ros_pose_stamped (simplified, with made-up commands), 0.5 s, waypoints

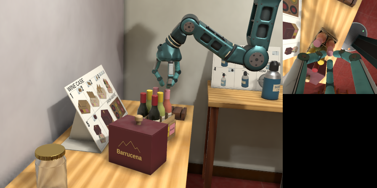R 399 86 226, 1 0 -100, -100 2 -1, 22, tips 0 -20 151, 16 9 151, -16 9 151. Base. Camera 28 1242 537, 37 -89 -28, -92 -39 2
pose: {position: {x: 0.3992, y: 0.0860, z: 0.2256}, orientation: {x: -0.699, y: 0.715, z: -0.003, w: 0.005}}
gripper: {position: 0.0216}
thumb: {thumb_x: 0.0000, thumb_y: -0.0198, thumb_z: 0.1510}
index: {index_x: 0.0164, index_y: 0.0095, index_z: 0.1509}
middle: {middle_x: -0.0160, middle_y: 0.0092, middle_z: 0.1509}
base: {forward: 0.0000, left: 0.0000, turn_left: 0.000}

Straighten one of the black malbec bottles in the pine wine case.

pose: {position: {x: 0.4432, y: 0.1454, z: 0.2345}, orientation: {x: -0.666, y: 0.746, z: 0.000, w: 0.002}}
gripper: {position: 0.0289}
thumb: {thumb_x: 0.0000, thumb_y: -0.0224, thumb_z: 0.1520}
index: {index_x: 0.0189, index_y: 0.0105, index_z: 0.1514}
middle: {middle_x: -0.0196, middle_y: 0.0116, middle_z: 0.1520}
base: {forward: 0.0001, left: 0.0000, turn_left: 0.000}
